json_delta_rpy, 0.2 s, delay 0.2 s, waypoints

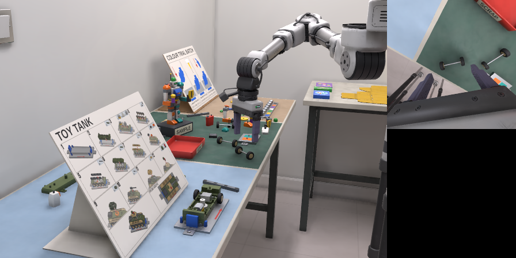R 578 17 80, 0 1 -100, 76 -65 0, 90. Base. Camera 254 1426 520, 33 -90 -28, -94 -34 1

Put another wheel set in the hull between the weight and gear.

{"arm": {"position": {"x": 0.6, "y": -3.5, "z": -14.0}, "rotation": {"roll": -0.3, "pitch": -0.1, "yaw": -0.2}}, "base": {"forward": 0.3, "left": 0.0, "turn_left": 0.0}}
